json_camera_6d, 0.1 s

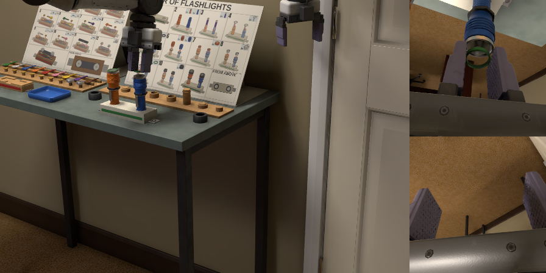R 255 -263 1801, 4 93 37, 94 -17 31, 94. L -173 -184 1781, -10 98 14, 91 15 -39, 26. Base. Camera 609, -1 -93 -36
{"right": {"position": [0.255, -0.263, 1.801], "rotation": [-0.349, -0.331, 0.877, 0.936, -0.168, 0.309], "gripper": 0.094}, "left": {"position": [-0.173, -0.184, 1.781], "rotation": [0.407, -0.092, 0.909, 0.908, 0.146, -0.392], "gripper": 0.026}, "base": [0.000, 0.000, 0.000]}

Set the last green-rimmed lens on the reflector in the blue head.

{"right": {"position": [0.255, -0.263, 1.801], "rotation": [-0.349, -0.331, 0.877, 0.936, -0.168, 0.310], "gripper": 0.094}, "left": {"position": [-0.172, -0.179, 1.783], "rotation": [0.408, -0.093, 0.908, 0.908, 0.146, -0.393], "gripper": 0.000}, "base": [0.000, 0.000, 0.000]}
